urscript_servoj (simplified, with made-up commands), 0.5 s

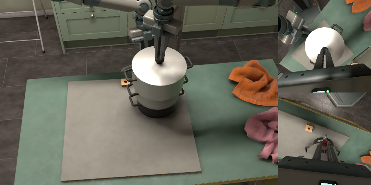R joints 106 11 -99 123 -100 73 -100, 472 86 990, 28 20 -94, -59 81 0, 19. L joints 121 33 -100 98 -64 94 -129, 574 160 1162, 1 0 -100, 22 98 0, 9. Torso joints 677. Base. Camera 1427 356 2016, -60 -19 -78, -32 95 1
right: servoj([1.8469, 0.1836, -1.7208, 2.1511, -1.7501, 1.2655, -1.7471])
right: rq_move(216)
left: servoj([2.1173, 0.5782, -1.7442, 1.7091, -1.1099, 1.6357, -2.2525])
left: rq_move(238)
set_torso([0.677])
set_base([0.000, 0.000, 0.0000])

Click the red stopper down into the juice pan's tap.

right: servoj([1.8028, 0.1786, -1.7539, 2.1420, -1.8025, 1.2512, -1.7426])
right: rq_move(255)
left: servoj([2.0937, 0.5815, -1.7548, 1.7120, -1.1222, 1.6183, -2.2573])
left: rq_move(236)
set_torso([0.675])
set_base([0.000, 0.000, -0.0004])
